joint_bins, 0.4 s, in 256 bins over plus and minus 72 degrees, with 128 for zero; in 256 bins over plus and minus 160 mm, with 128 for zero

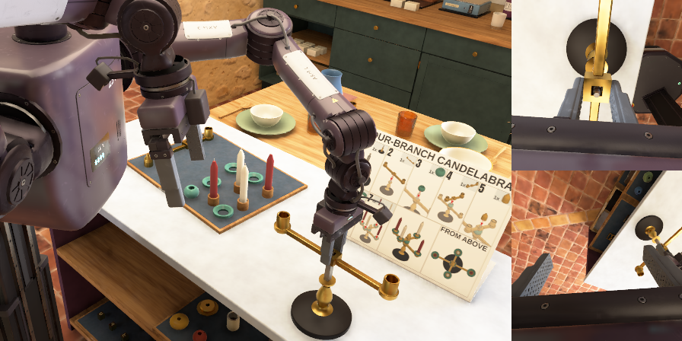R joints 169 40 -110 138 -67 53 -170, 299 -116 494, 20 0 -98, 0 100 0, 110. L joints 96 24 -114 81 -70 9 -69, 538 133 180, -1 0 -100, -59 -81 0, 30. Torso joints 835. Base. Camera 446 -691 866, -8 85 -52, 99 13 6

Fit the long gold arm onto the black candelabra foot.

128 128 128 128 128 128 128 255 125 127 127 126 131 126 127 1 128 128 128 128
